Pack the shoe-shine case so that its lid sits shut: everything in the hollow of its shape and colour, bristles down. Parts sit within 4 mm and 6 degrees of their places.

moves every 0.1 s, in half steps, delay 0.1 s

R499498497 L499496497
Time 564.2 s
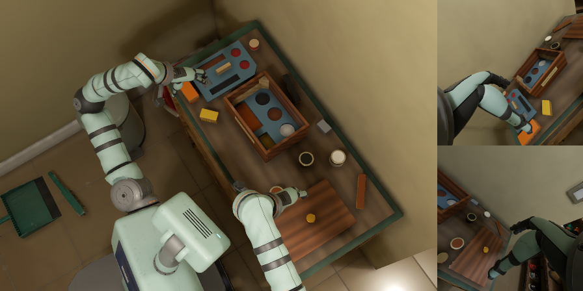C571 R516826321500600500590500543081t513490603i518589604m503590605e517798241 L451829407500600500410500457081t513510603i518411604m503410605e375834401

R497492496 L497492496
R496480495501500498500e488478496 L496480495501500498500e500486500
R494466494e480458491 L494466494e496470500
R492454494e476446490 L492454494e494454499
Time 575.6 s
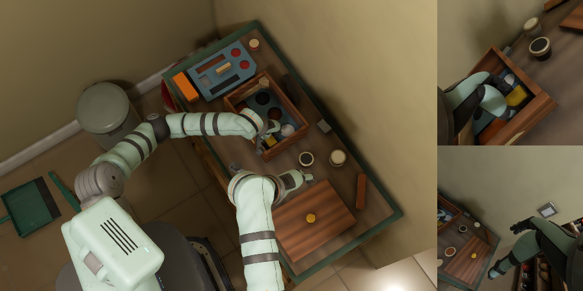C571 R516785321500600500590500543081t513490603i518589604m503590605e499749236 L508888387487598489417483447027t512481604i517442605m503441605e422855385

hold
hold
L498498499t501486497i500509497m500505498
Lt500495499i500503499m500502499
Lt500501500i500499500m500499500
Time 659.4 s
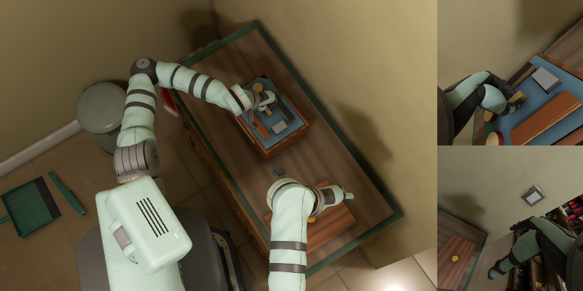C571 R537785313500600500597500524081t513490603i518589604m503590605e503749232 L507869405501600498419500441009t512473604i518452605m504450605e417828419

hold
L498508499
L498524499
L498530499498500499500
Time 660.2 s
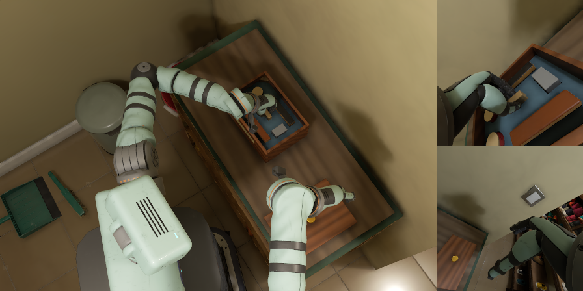C571 R537785313500600500597500524081t513490603i518589604m503590605e503749232 L507877405501600497419499441009t512473604i518451605m504450605e416834418

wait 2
L498498499t502489497i499507498m500504499
Lt501496499i500502499m500501500
L499496497t500501500i500499500m500499500
Lt500501500i500499500m500499500
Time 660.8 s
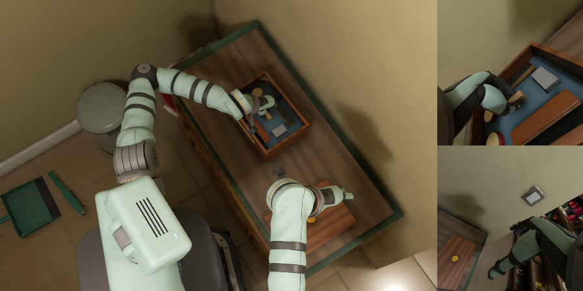C571 R537785312500600500597500524081t513490603i518589604m503590605e503749232 L507878405501600497419500441012t512474604i518450605m504449605e416834418

Lt500502500i500498500m500498500
Lt500502500i500498500m500497500
Lt500503500i500497500m500497500
Li500496500m500497500
Lt500501500
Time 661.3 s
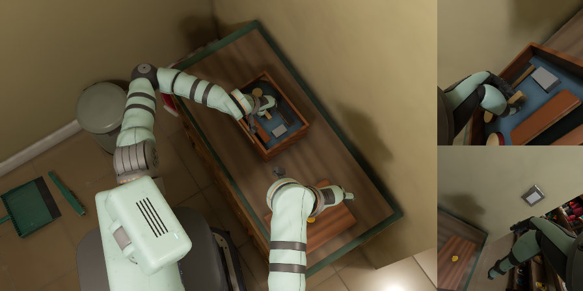C571 R537785312500600500597500524081t513490603i518589604m503590605e503749232 L507878405501600497419499441018t512477604i518447605m504446605e416834418

Lm500498500
L498492499
L498474499
L499450493t500502500i500497500m500498500
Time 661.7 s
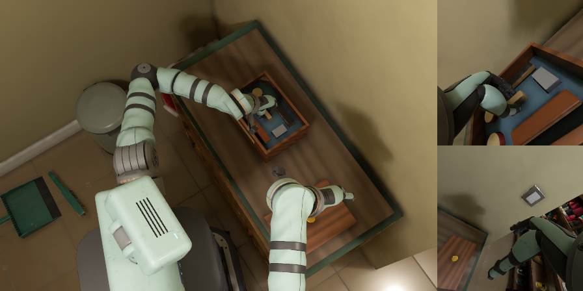C571 R537785312500600500597500524081t513490603i518589604m503590605e503749232 L507876405501600497419500441020t512477604i518445605m503444605e417832418

L506428476500510500500t500508500i500491500m500492500
L515422454500526500500t500511500i500488500m500489500
L527452424502544501500
L536490397502556501500
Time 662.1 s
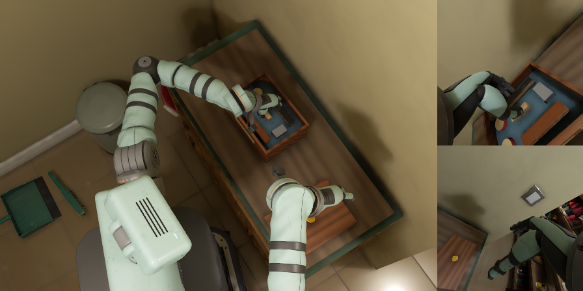C571 R537785312500600500597500524081t513490603i518589604m503590605e503749232 L511863395501600498410500457040t512486604i518434606m503435606e422827419

L539516387500562500500e561558478
L540526386500564500500e561566471
L539530387500564500500e566560465
L539530387501564498500
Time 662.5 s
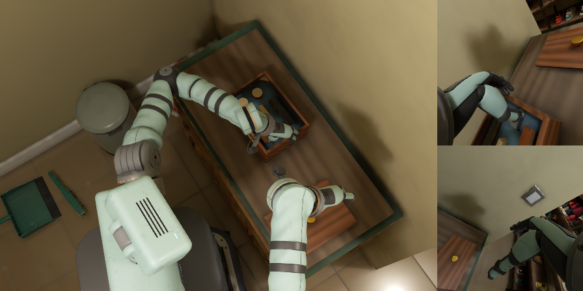C571 R537785312500600500597500524081t513490603i518589604m503590605e503749232 L519867374499600499400499498043t512488604i518433605m503433605e433836416

L538530385499564497500
L538530385498564499500
L538532385500564500500
L540532386501562498500e577534432
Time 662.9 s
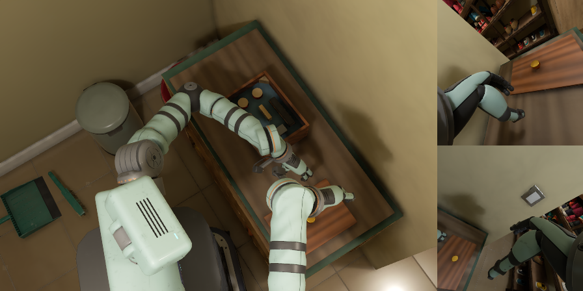C571 R537785312500600500597500524081t513490603i518589604m503590605e503749232 L529875346499600500414499551043t512488604i518433605m503433605e454847403

L538530389499560497500e573530426
L535526396498558499500e569518426
L526520416498546499500
L517514441499532497500
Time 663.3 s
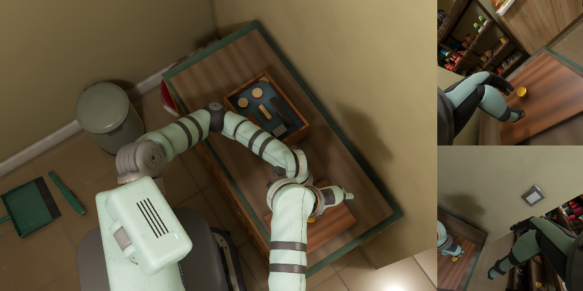C571 R537785312500600500597500524081t513490603i518589604m503590605e503749232 L536881327499600500439499579043t512488604i518433605m503433605e466851391

L509506471501516498500
L500502491
hold
hold
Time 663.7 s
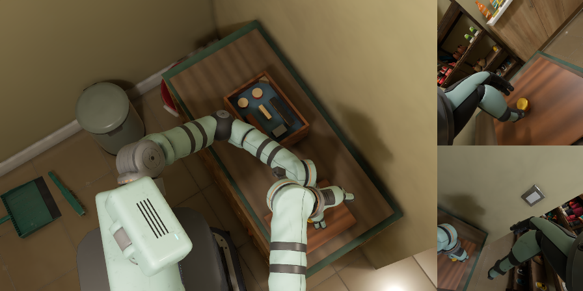C571 R537785312500600500597500524081t513490603i518589604m503590605e503749232 L538883321500600501448499585043t512488604i518433605m503433605e471851385

hold
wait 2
L500498500
hold
hold
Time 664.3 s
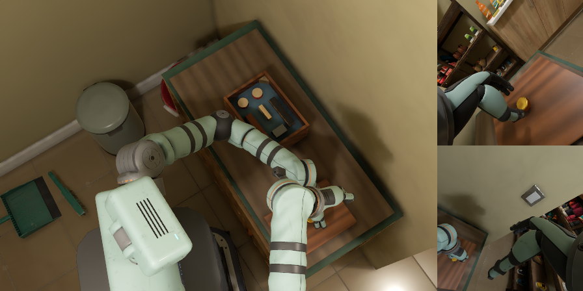C571 R537785312500600500597500524081t513490603i518589604m503590605e503749232 L539883321500600500448500585043t512488604i518433605m503433605e471851385

hold
L498516499
L496536500t501497500i500503500m500503500
L496542500t501496500m500502500
L498540499t501492499i499505499m500503499
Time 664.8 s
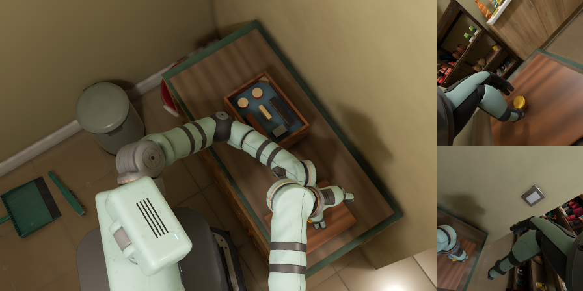C571 R537785312500600500597500524081t513490603i518589604m503590605e503749232 L538888322500600500448500585041t513487604i518434605m503434605e469854384

L498524499t500496500i500504500m500504500
Lt500492500i500508500m500510500
Lt500501500i500501500m500501500
Lt500495499i500503499m500501499
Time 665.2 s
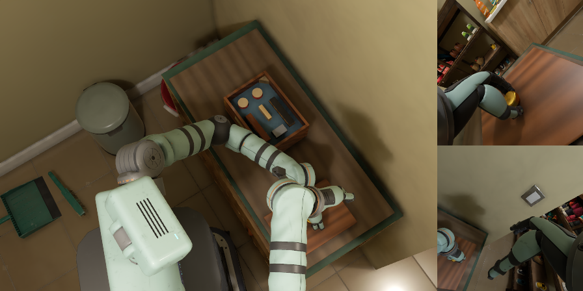C571 R537785312500600500597500524081t513490603i518589604m503590605e503749232 L538893322500600500448500585030t513482604i518439605m503439605e468856383

Lt500491498i500506499m500501499
Lt501489498i500507499m500504499
hold
L498492499i499505499
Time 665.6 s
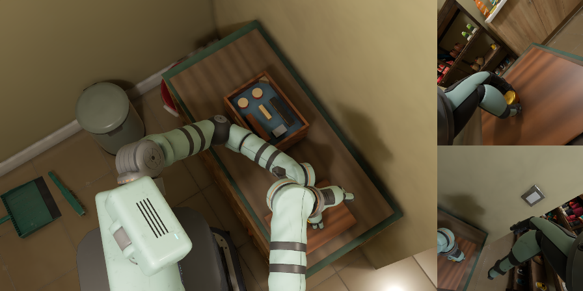C571 R537785312500600500597500524081t513490603i518589604m503590605e503749232 L538893322500600500448500585022t513477603i518443605m504442604e468856383

L496472498t500493499i499506499m500502500
L496446498
L497412501498498499500t500492499i500507499
L494386511498494499500t501491498i500508498m500503499
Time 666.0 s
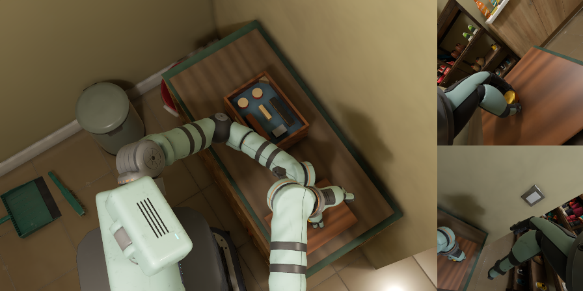C571 R537785312500600500597500524081t513490603i518589604m503590605e503749232 L538888322500600500448500585021t513476604i518443605m503443605e469853385

L483388541500478500500
L471408573500460500500e471456564
L459442598500444500500t502490497e438472574
L452474617499434502500e417478576
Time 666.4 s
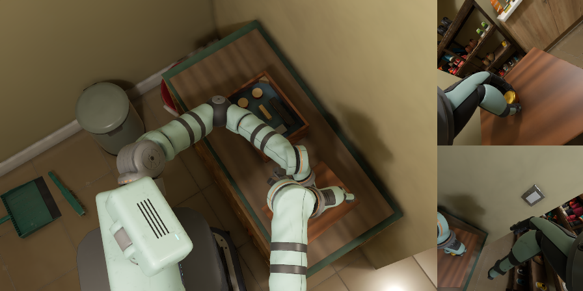C571 R537785312500600500597500524081t513490603i518589604m503590605e503748232 L534864333501600500430501571020t513476604i518444605m503444604e464841400

L451490623499432502500
L452496624502432501500
L453498622502430501500
L452498621500430500500e408466542
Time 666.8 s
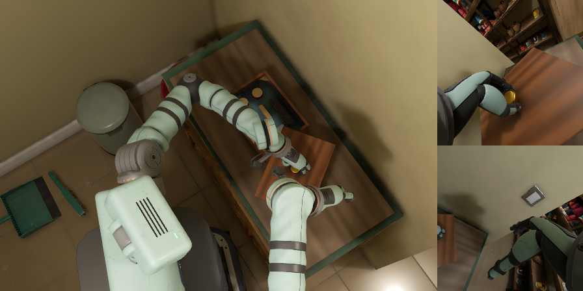C571 R537785313500600500597500524081t513490603i518589604m503590605e503749232 L524863357501600500406501533020t513476604i518444605m503444604e448837411

L451496623500430500500e412462533
L451496623502430501500e421454526
L453496620502432501500
L457500611502438501500
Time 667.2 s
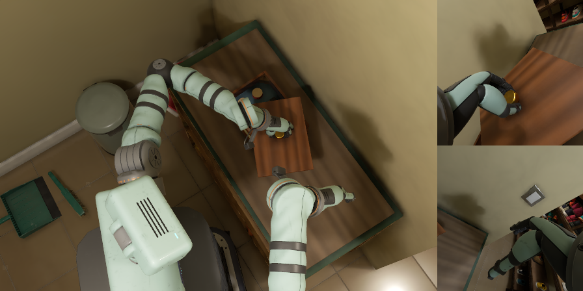C571 R537785312500600500597500524081t513490603i518589604m503590605e503749232 L514863384501600499402501481019t513476604i518444605m503444604e427828419

L465504588502450501500
L474506561502464501500
L488504532502482501500
L495498509
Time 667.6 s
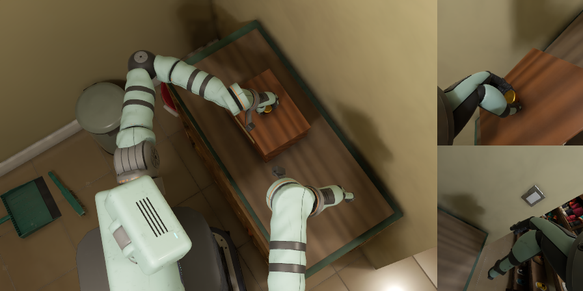C571 R537785312500600500597500524081t513490603i518589604m503590605e503749232 L506865404500600499416500446019t513476604i518444605m503444604e417820421

hold
hold
hold
hold
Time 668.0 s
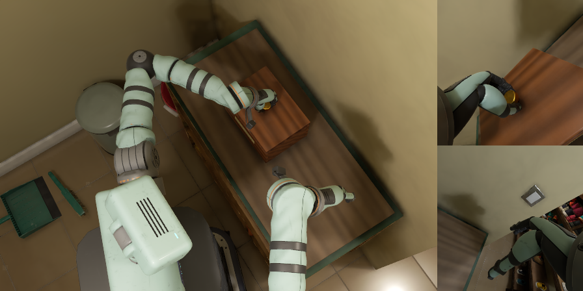C571 R537785312500600500597500524081t513490603i518589604m503590605e503749232 L506865405500600500417500444019t513476604i518444605m503444604e417819421

L497494496
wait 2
L497496496497500501500
L496500498495500502500
L498504499495500502500
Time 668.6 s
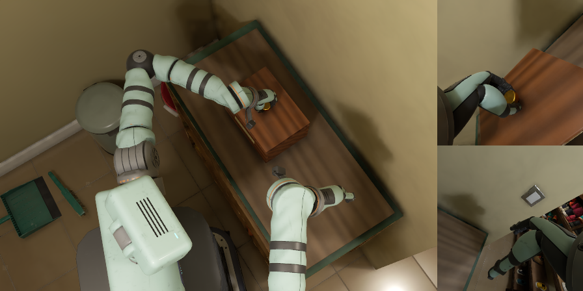C571 R537785312500600500597500524081t513490603i518589604m503590605e503749232 L506866405499600497417498444019t513476604i518444605m503444604e417819421

L498506499
L498506499
L499506497
L497504496498500499500
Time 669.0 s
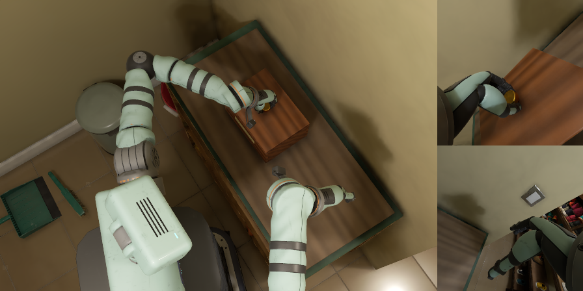C571 R537785313500600500597500524081t513490603i518589604m503590605e503749232 L506868405499600496417497444019t513476604i518444605m503444604e416820421

L497504496
hold
hold
hold
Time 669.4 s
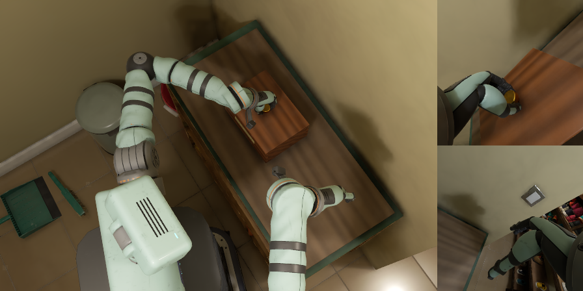C571 R537785312500600500597500524081t513490603i518589604m503590605e503749232 L506870405499600495417497444021t513477604i518443605m503444605e416822420

L499496497t500495499i500504499m500501500
Lt500499500i500501500m500501500
Lt500501500i500499500m500499500
Lt500502500i500498500m500498500
Lt500502500i500498500m500497500
Lt500503500i500497500m500497500
Lt500509500i500491500m500491500
Lt500511500i500489500m500491500
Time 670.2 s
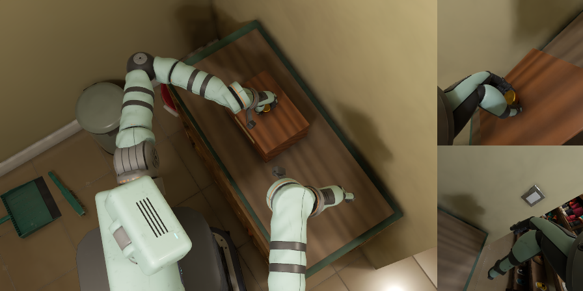C571 R537785312500600500597500524081t513490603i518589604m503590605e503749232 L506870405499600495417497444027t513480604i518440605m503441605e416822420

Li499492500
Lm500496500
Lm500497501
hold
L496480498t500505500i500496500m500494501
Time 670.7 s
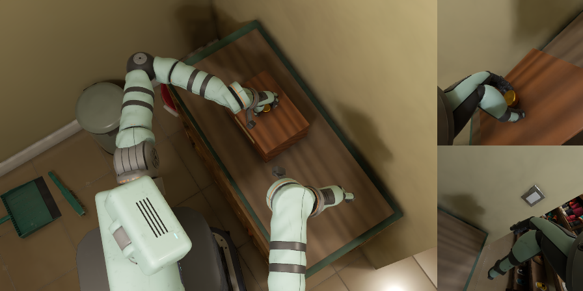C571 R537785312500600500597500524081t513490603i518589604m503590605e503749232 L506869405499600495417497444045t513489604i517431605m503432605e416822420

L496454498t500507500i500494500m501489500
L489430492m500493500
L472416481t500504500m500497500e483430502
Re501500503 L459420474e474420498
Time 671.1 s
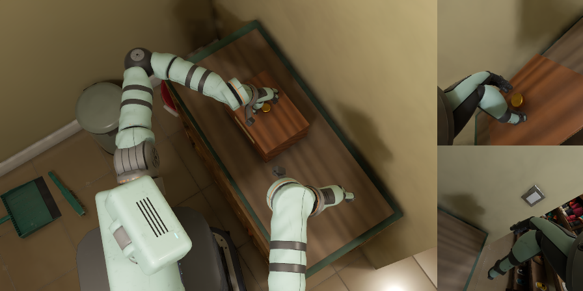C571 R537785313500600500597500524081t513490603i518589604m503590605e503749232 L505861404499600496417497444058t513495604i517426605m504424605e416815421

L453442473m500501500e469422490
L463466476e478448491
L481484488e492476494
Le499494497
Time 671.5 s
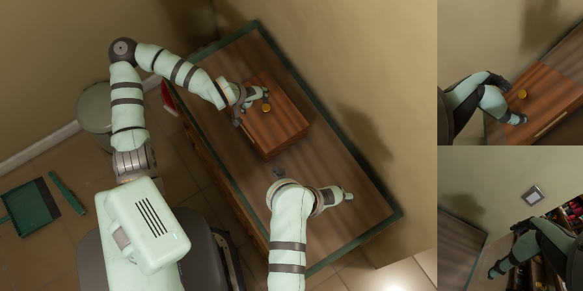C571 R537785312500600500597500524081t513490603i518589604m503590605e503749232 L496848399500600496417497444060t513497604i517425605m503424605e409798419

hold
hold
L497496496
hold
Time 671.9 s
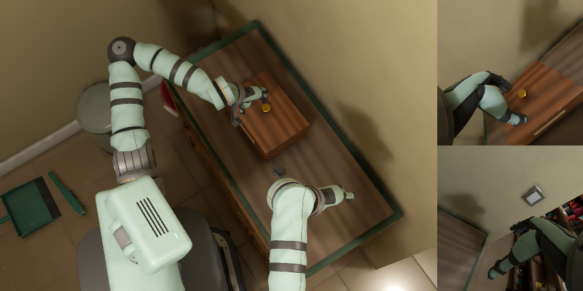C571 R537785313500600500597500524081t513490603i518589604m503590605e503749232 L496848399499600495417497444060t513497604i517425605m503424605e409798419

hold
hold
hold
hold
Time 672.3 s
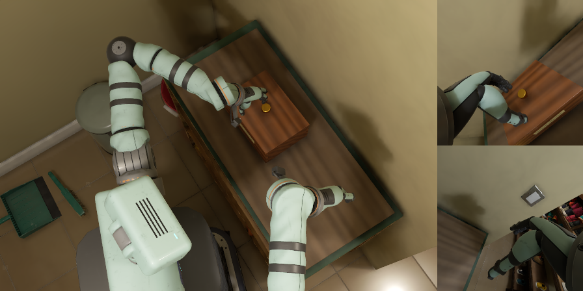C571 R537785312500600500597500524081t513490603i518589604m503590605e503749232 L496848399499600495417497444060t513497604i517425605m503424605e409798419

hold
hold
hold
hold
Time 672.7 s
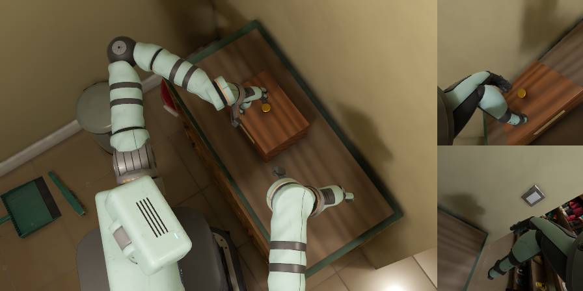C571 R537785312500600500597500524081t513490603i518589604m503590605e503749232 L496848399499600495417497444060t513497604i517425605m503424605e409798419

hold
hold
hold
hold
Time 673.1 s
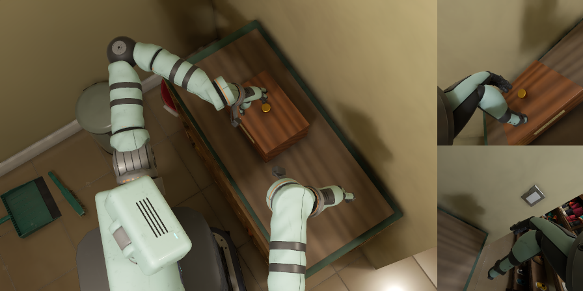C571 R537785312500600500597500524081t513490603i518589604m503590605e503749232 L496848399499600495417497444060t513497604i517425605m503424605e409798419

done
